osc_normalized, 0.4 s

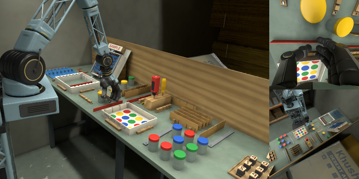R 573 226 62, 22 3 -97, 94 26 22, 14, tips 0 -20 175, 30 16 178, 0 16 178, -30 16 178. Base. Camera 17 -1020 672, 47 80 -37, 87 -48 6

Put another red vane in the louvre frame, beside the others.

[-0.114, -0.011, 0.001, -0.045, 0.011, 0.525, 0.81, 0.000, -0.017, 0.011, 0.000, 0.019, 0.003, 0.000, 0.019, 0.003, 0.000, 0.019, 0.001, 0.000, 0.000, 0.000]
